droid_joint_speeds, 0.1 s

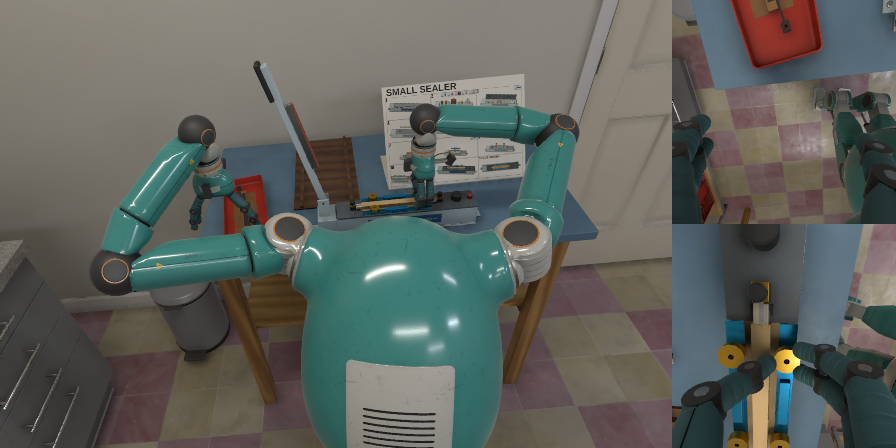R joints 126 54 -65 120 110 -96 -99, 378 -51 90, -1 1 -100, -96 -27 0, 14, tips 0 -16 145, 12 16 146, -12 16 146. L joints 127 147 -54 136 -45 115 -60, 183 404 174, 0 0 -100, 0 -100 0, 126, tips 0 75 145, 12 -74 147, -12 -74 147. Torso joints 352. Base. Camera -548 11 826, 74 13 -66, 11 -99 -8

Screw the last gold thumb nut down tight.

[0.19, 0.10, -0.28, 0.02, 0.08, 0.25, 2.12, 1.00, 0.000, 0.000, 0.000, 0.000, 0.000, 0.000, 0.000, 0.000, 0.000, 0.00, 0.01, -0.03, 0.02, -0.02, -0.02, -0.01, 0.00, 0.000, 0.000, 0.000, 0.000, 0.000, 0.000, 0.000, 0.000, 0.000, 0.007, 0.000, 0.000, 0.00]
